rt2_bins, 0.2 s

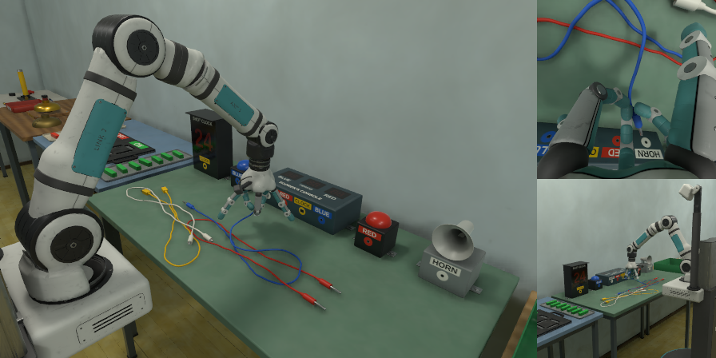R 571 25 57, -2 7 -100, 65 75 4, 5, tips 0 -6 134, 102 -33 138, 12 15 132, -3 5 136, -103 -33 138. Base. Camera -67 -646 582, 65 64 -41, 70 -71 2

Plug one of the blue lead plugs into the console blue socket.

0 130 91 130 130 129 96 255 128 128 128 128 128 128 128 128 128 128 128 128 128 128 128 128 128 128
